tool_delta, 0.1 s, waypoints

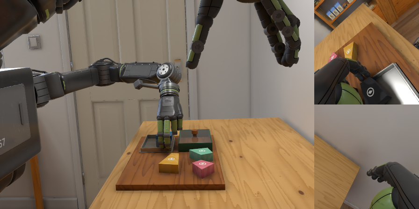R 104 19 419, 0 100 0, 99 0 -10, 96, tips 15 -12 123, 21 106 124, 4 106 125, -13 107 122, -28 104 102. L 11 284 937, 0 100 0, 9 0 100, 65, tips 15 -6 124, 24 -86 125, 6 -86 125, -10 -40 61, -22 -39 55. Base. Camera 324, -1 18 98, 100 5 0

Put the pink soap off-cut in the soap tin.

R499500500500500500500 L499499484500500500500t500500500i500501500m500501500r500500502l501500503 B500500500
